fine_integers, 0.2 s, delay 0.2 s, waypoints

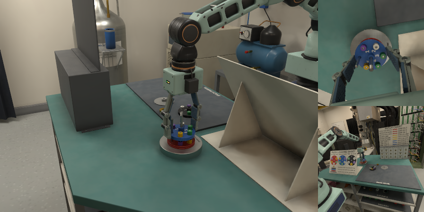R 698 58 71, 0 -1 -100, -100 -7 0, 82. Base. Camera 1080 687 470, -40 -82 -41, -90 44 0
69767,5816,7142,22876,-21384,73,8238,0,0,0

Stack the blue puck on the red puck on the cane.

69784,5814,6650,22994,-21293,102,9956,-31,7,-2
